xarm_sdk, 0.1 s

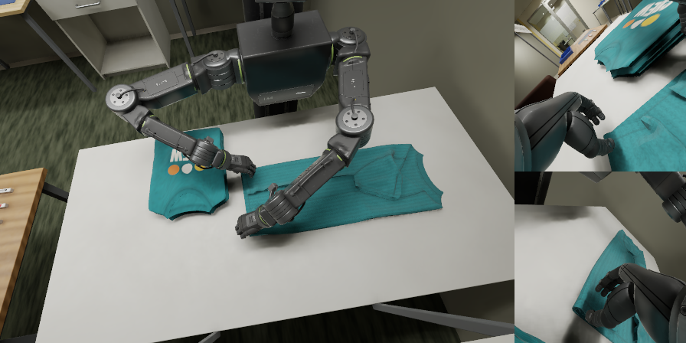R 322 -198 52, 1 0 -100, 0 100 0, 32, tips 13 17 105, 18 62 105, 3 62 105, -11 63 103, -23 64 92. L 528 -198 52, 0 0 -100, 0 100 0, 32, tips 13 -17 104, 18 -62 105, 3 -62 105, -10 -62 102, -24 -64 91. Base. Camera 723 -144 815, -45 0 -89, 15 99 -8
right.set_servo_cartesian([322.3, -198.0, 52.2, 179.9, 0.4, 180.0])
right.set_gripper_position(338)
right.move_thumb(12.7, 17.2, 104.6)
right.move_index(17.6, 61.7, 105.3)
right.move_middle(3.2, 61.9, 105.2)
right.move_ring(-10.5, 62.9, 102.5)
right.move_little(-23.3, 64.2, 92.1)
left.set_servo_cartesian([527.9, -198.3, 52.4, 179.9, 0.1, -179.8])
left.set_gripper_position(337)
left.move_thumb(12.8, -17.2, 104.1)
left.move_index(17.8, -61.8, 105.3)
left.move_middle(3.3, -61.8, 105.1)
left.move_ring(-10.3, -62.3, 102.1)
left.move_little(-23.6, -64.1, 91.5)
base.move(0.0, 0.0, 0.0)

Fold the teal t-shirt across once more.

right.set_servo_cartesian([321.9, -197.6, 50.4, 179.5, 0.3, 180.0])
right.move_thumb(12.8, 17.1, 104.6)
right.move_index(17.6, 61.9, 105.3)
right.move_middle(3.4, 61.1, 105.2)
right.move_ring(-10.6, 62.7, 102.5)
right.move_little(-23.1, 64.9, 92.1)
left.set_servo_cartesian([528.3, -198.0, 51.0, 179.9, 0.1, -179.8])
left.set_gripper_position(334)
left.move_thumb(12.7, -17.3, 104.1)
left.move_index(17.8, -62.2, 105.3)
left.move_middle(3.3, -62.4, 105.1)
left.move_ring(-10.4, -62.7, 102.1)
left.move_little(-23.5, -64.0, 91.5)
base.move(0.0, -0.1, 0.0)
